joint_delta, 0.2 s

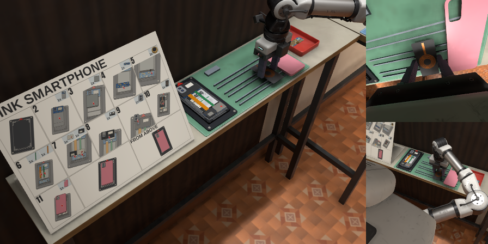R joints 52 100 -78 111 -77 97 -124, 687 36 29, 0 0 -100, 9 -100 0, 49. Torso joints 555. Base. Camera 95 782 783, 55 -40 -74, -58 -81 1

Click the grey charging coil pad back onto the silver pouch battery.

R440514500478510500539495 B500500500
